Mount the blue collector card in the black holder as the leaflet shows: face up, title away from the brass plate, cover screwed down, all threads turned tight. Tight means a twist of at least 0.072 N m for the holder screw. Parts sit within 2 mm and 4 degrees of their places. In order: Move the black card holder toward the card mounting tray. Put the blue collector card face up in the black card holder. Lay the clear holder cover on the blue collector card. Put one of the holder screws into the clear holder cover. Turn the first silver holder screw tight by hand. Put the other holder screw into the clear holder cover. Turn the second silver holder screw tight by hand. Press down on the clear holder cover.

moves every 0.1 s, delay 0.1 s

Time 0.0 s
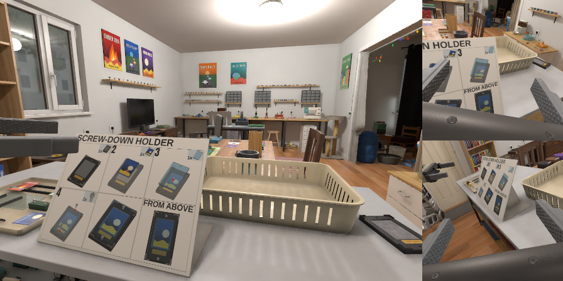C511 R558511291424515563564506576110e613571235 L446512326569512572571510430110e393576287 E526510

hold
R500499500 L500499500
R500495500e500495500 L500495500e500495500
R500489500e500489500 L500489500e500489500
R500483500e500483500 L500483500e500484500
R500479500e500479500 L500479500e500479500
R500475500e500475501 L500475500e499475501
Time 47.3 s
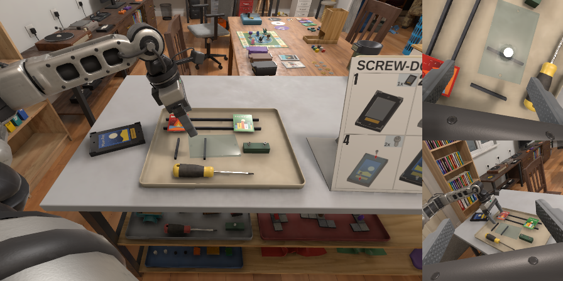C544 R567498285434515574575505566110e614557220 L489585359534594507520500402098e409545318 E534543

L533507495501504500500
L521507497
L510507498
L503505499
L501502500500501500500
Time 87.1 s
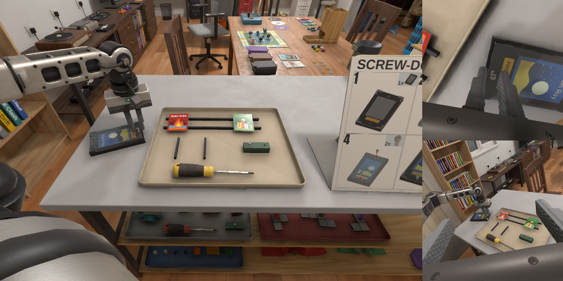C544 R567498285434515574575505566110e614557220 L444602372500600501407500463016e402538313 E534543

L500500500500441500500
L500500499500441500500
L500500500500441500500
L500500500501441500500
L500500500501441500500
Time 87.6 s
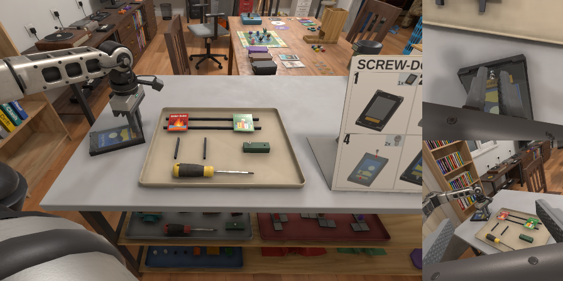C544 R567498285434515574575505566110e614557220 L444602372500600500502500400016e403538313 E534543

L500500500500441500500
L500500500500441500500
L500500500500441500500
L500500500500441500500
L500500500500441500500
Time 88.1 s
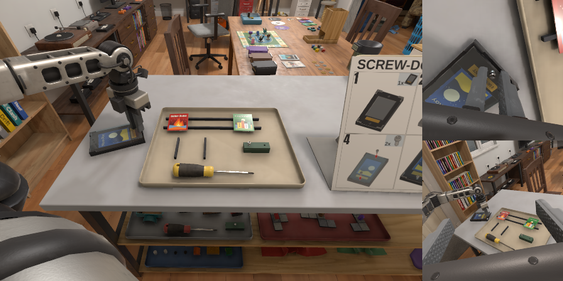C544 R567498285434515574575505566110e614557220 L444602372500600500590500456016e402538313 E534543

L500500500501441500500
L500500500501441500500
L500500500500441500500
L500500500500441500500
L500500500500441500500
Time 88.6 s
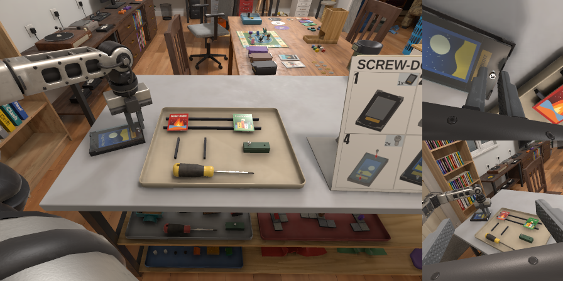C544 R567498285434515574575505566110e614557220 L444602372500600500580500560016e402539313 E534543

L500499500500441500500
L500500500500441500500
L500500500500441500500
L500500500500441500500
L500500500500445500484
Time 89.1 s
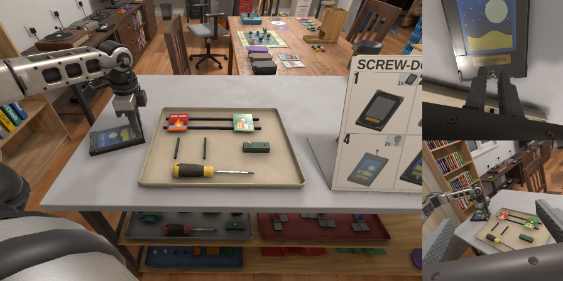C544 R567498285434515574575505566110e614557220 L444602372500600500482500598016e402539313 E534543

L500500500500465500500
hold
hold
L500500499500500500500
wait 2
L500500500
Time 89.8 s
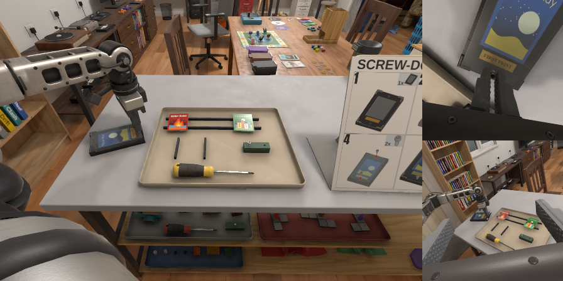C544 R567498285434515574575505566110e614557220 L444602372500600500444500583007e402539313 E534543

hold
L500500500500504500500
L500500500500525500500
L500500500500547500500
L500500500500557500500
L500500500500558500500
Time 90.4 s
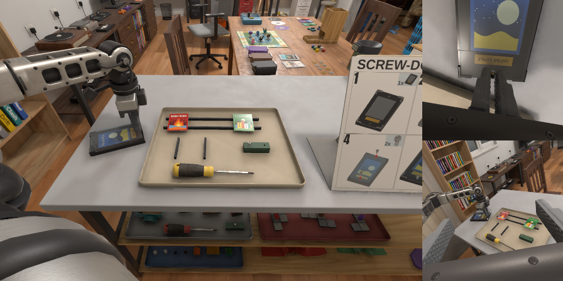C544 R567498285434515574575505566110e614557220 L444602372500600500487500599007e402539313 E534543

L500500500500559500500
L500500500500559500500
L500500500500559500500
L500500500500559500500
L500500500500559500500e500496501
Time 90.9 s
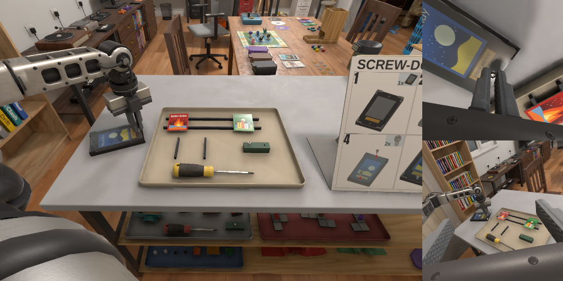C544 R567498285434515574575505566110e614557220 L444602372500600500582500557007e402539313 E534543

L500500500500559500500
L500500500500559500500
L500500500500559500500
L500500500500559500500
L500500500500559500500
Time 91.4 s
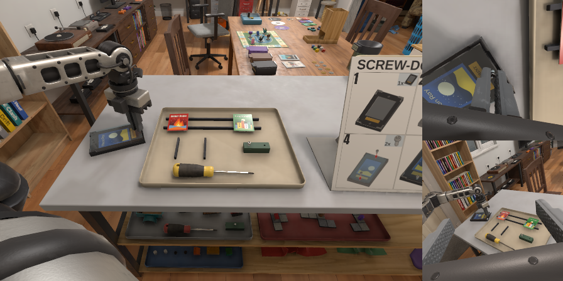C544 R567498285434515574575505566110e614557220 L444602372500600500588500453007e402538313 E534543

L500500500500559501500
L500500500500559501500
L500500500500559500500
L500500500500559500500
L500500500499559500500
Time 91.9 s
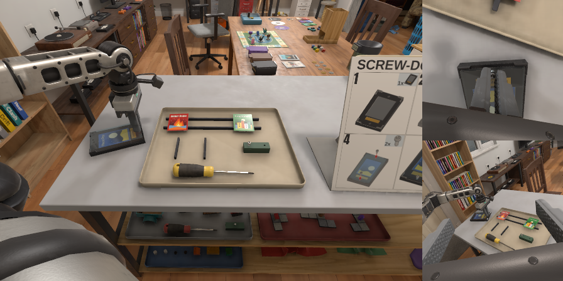C544 R567498285434515574575505566110e614557220 L444602372500600501498501400007e402538313 E534543

L500500500499559500500
L500500500500559500500
L500500500500559500500
L500500500500559500500
L500500500500559500500
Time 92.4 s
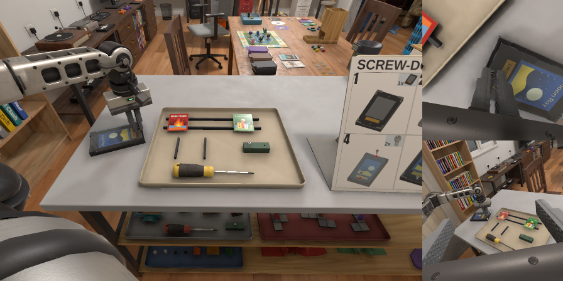C544 R567498285434515574575505566110e614557220 L444602372500600500410500456007e402539313 E534543

L500500500500559500500
L500500500500555500510
L500500500500535500509
L500501500500513501500
hold
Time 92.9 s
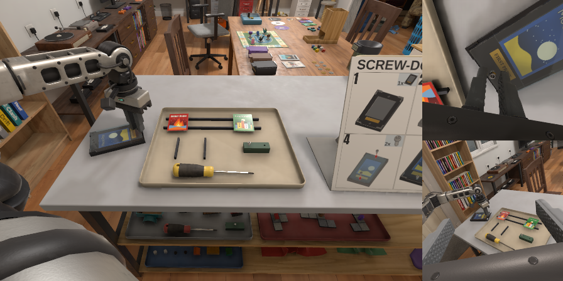C544 R567498285434515574575505566110e614557220 L444602372500600500408500540016e402539313 E534543

L500500500500496500500
L500500500500475500500
L500500500500453500500
L500500500500443500500
L500500500500442500500
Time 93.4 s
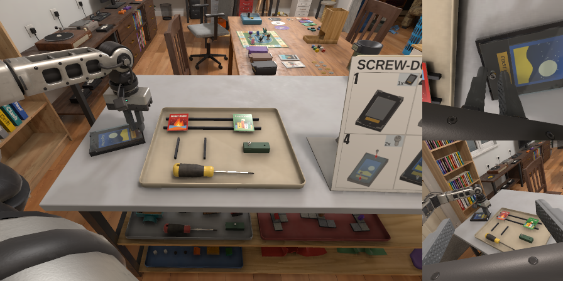C544 R567498285434515574575505566110e614557220 L444602372500600500400500506016e402539313 E534543

L500500500500441500500
L500500500500441500500
L500500500501441500500
L500500500501441500500
L500500500500441499500e499496500
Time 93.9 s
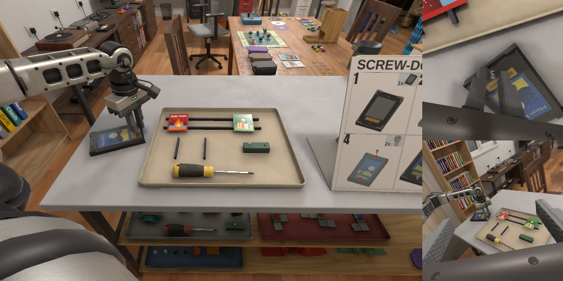C544 R567498285434515574575505566110e614557220 L444602372499600500459500409016e403539313 E534543

L500500500500441499500
L500499500501441500500
L500500499500441500500
L500500500500441500500
L500500500500441500500
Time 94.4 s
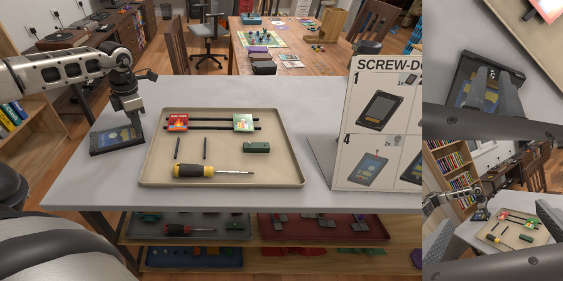C544 R567498285434515574575505566110e614557220 L444602372500600500563500422016e402538313 E534543

L500500500500441500500
L500500500500441500500
L500500500500441500500
L500500500500441500500
L500500500500441500500
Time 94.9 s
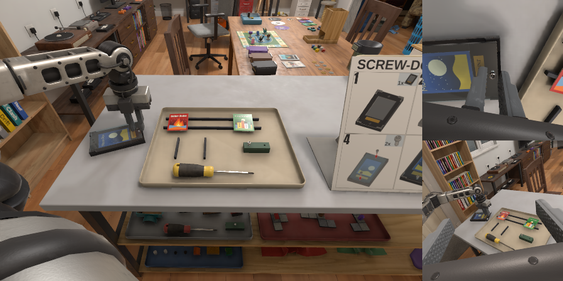C544 R567498285434515574575505566110e614557220 L444602372500600500598500520016e402539313 E534543

L500500500500441500500
L500500500500441500500
L500500500500441500500
L500500500500441500500
L500500500500441500500
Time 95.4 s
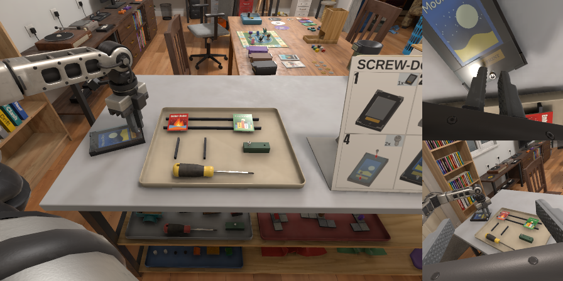C544 R567498285434515574575505566110e614557220 L444602372500600500526500596016e402539313 E534543

L500500500500441500500
L500500500500445500484
L500500500500465500500
hold
L500500500500498500500
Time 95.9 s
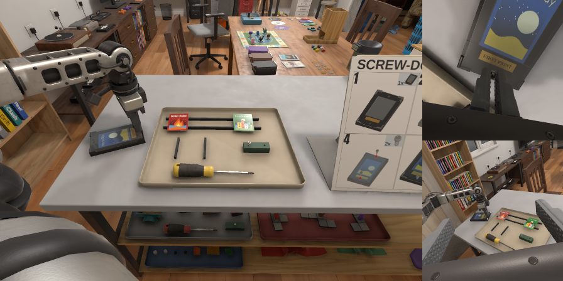C544 R567498285434515574575505566110e614557220 L444602372500600500444500583008e402539313 E534543

hold
hold
L500500500500523500500
L500500500500546500500
L500500500500555500500
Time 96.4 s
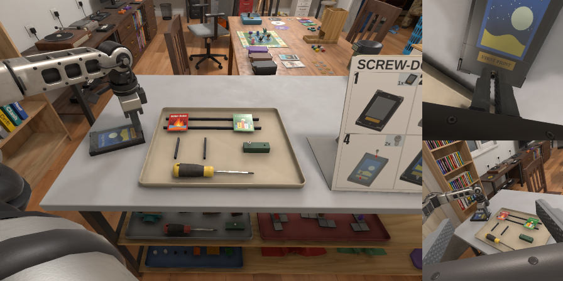C544 R567498285434515574575505566110e614557220 L444602372500600500464500593007e402539313 E534543

L500500500500555500500
L500500500500555500500
L500500500500555501500
L500500500500555501500
L500500500500555500500e500496501
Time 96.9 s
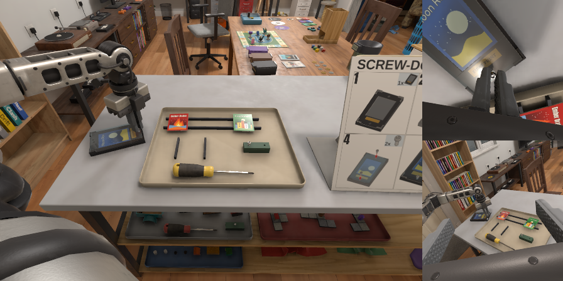C544 R567498285434515574575505566110e614557220 L444602372500600500561500579007e402539313 E534543

L500500500500555500500
L500501500500555500500
L500501500500555500500
L500501500500555500500
L500501500500556500500
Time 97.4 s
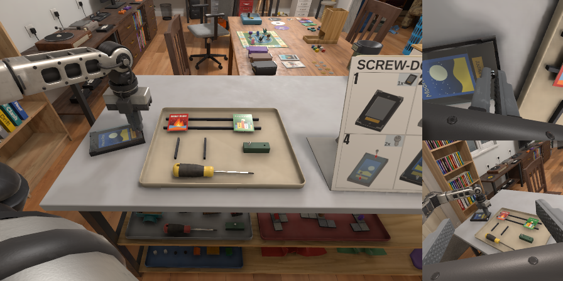C544 R567498285434515574575505566110e614557220 L444602372500600501599500489007e402538313 E534543

L500501500500556500500
L500501500500555501500
L500501500500555501500
L500501500499555500500
L500501500499555500500
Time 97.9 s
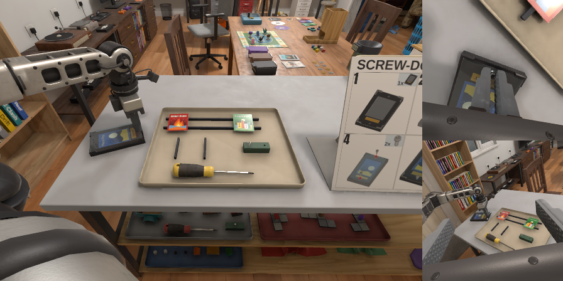C544 R567498285434515574575505566110e614557220 L444602372500600501541501409007e402539313 E534543

L500501500500555500500
L500501500500555500500
L500501500500555500500
L500501500500555500500
L500501500500555500500
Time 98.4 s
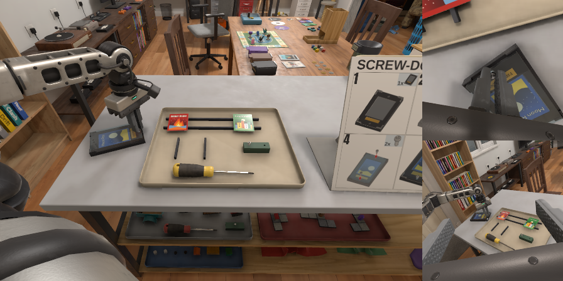C544 R567498285434515574575505566110e614557220 L444602372500600501444500417007e402539313 E534543

L500502500500552500500
L500502500500533500500
L500502500500512500500
hold
hold
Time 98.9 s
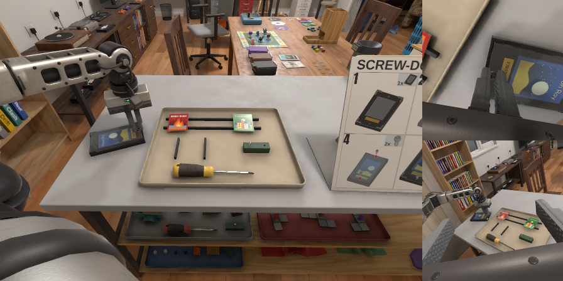C544 R567498285434515574575505566110e614557220 L444602372500600501407501464008e402539313 E534543

L500502501500515501500
L500502501500529501500
L500502500500534500500
L500502500499535500500
L500502500499535500500
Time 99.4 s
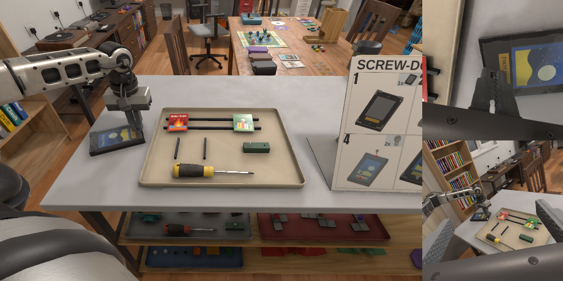C544 R567498285434515574575505566110e614557220 L444602372500600501400500503008e402539313 E534543

L500502500500533500500
L500502500500521500500
hold
hold
L500502500500500500500
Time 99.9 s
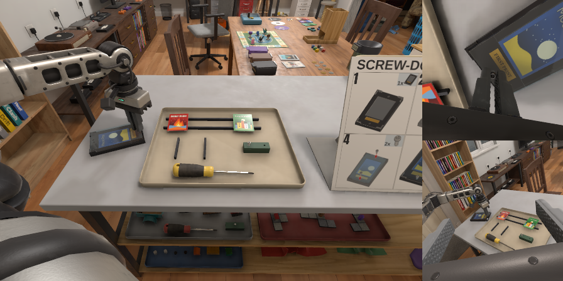C544 R567498285434515574575505566110e614557220 L444602372500600500408500540008e402539313 E534543

L500500500
hold
hold
hold
L500500500500500500515
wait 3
L500497500
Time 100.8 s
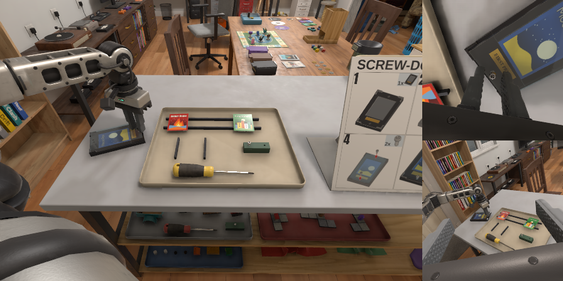C544 R567498285434515574575505566110e614557220 L444602372500600500409500540023e402539313 E534543

L501493500500499500500
L506488499500497500500
L514484497500494500500
L525484494500486500500
L535487492500478500500
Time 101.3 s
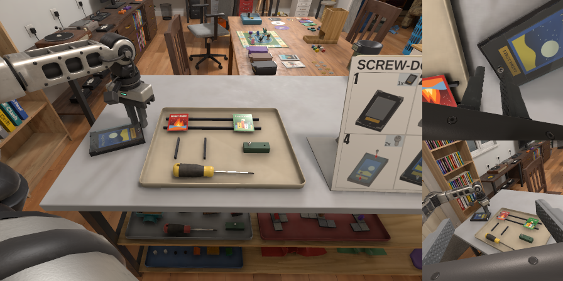C544 R567498285434515574575505566110e614557220 L448596371500600501406500534023e403539314 E534543

L540490491500470500500
L541491491500465500500
L542491491500462500500
L542492491500461500500
L543494491500461500500
